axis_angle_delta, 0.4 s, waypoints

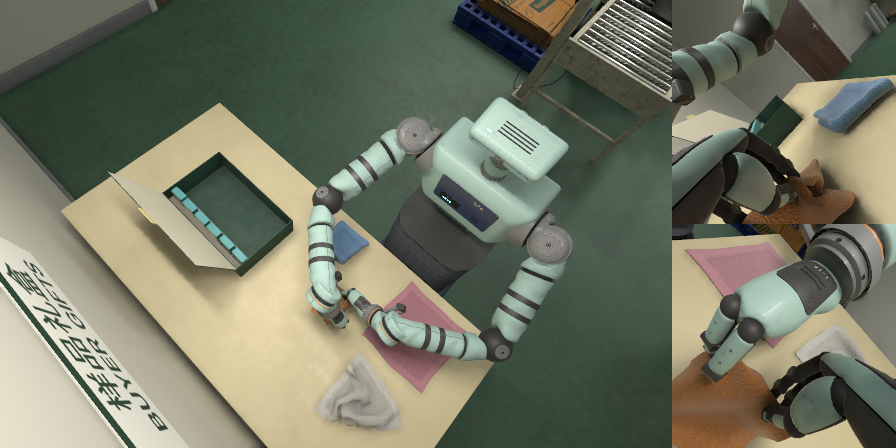R 556 -68 88, -1 -31 -95, 0 95 -31, 4, tips 17 30 104, 22 48 105, 4 47 104. L 479 -67 88, -1 -31 -95, 0 95 -31, 1, tips 8 -33 103, 19 -45 105, 3 -49 105. Base. Camera 766 26 1257, -34 -23 -91, -69 72 7

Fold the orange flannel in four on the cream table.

right position: -0.1 2.3 -0.6; rotation: 0.13 -0.99 0.07 0.6; gripper: 0.0; thumb: 0.0 2.8 -1.4; index: -0.6 -1.7 -0.8; middle: 0.0 -0.8 -0.4
left position: 0.0 2.2 -0.7; rotation: -0.48 0.84 -0.26 0.1; gripper: 0.0; thumb: 0.8 -2.5 -1.2; index: -0.3 1.6 -0.8; middle: 0.1 0.9 -0.4
base: 0.0 0.0 0.0
